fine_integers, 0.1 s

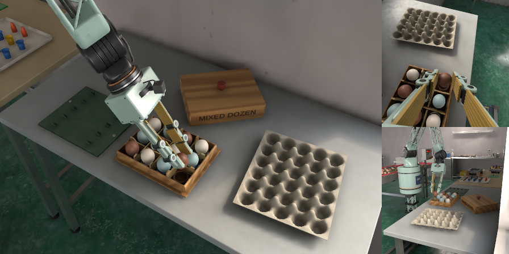R 650 -546 113, 8 -55 -83, -99 -14 0, 39. Base. Camera 129 -903 876, 59 36 -72, 53 -85 1
64982,-54623,11322,20305,-17595,6188,3889,0,0,0

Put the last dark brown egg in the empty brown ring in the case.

64996,-54651,11327,20304,-17582,6218,3428,3,9,1
